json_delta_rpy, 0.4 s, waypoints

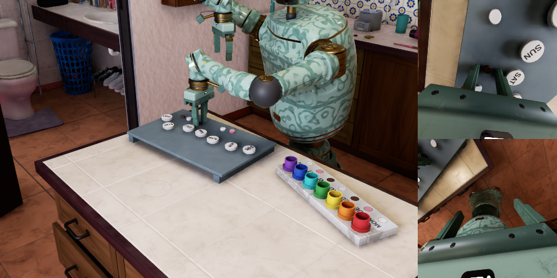R 355 -97 224, 0 0 -100, 0 -100 0, 110. L 514 93 52, -1 0 -100, 84 55 -1, 34. Base. Camera 974 1478 701, -30 -84 -44, -94 34 -1

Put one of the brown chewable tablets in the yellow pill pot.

{"right": {"position": {"x": -0.1, "y": 0.2, "z": 0.0}}, "left": {"position": {"x": 0.3, "y": 0.0, "z": -2.1}, "rotation": {"roll": 0.0, "pitch": -0.1, "yaw": 0.0}}, "base": {"forward": -0.1, "left": 0.2, "turn_left": 0.0}}
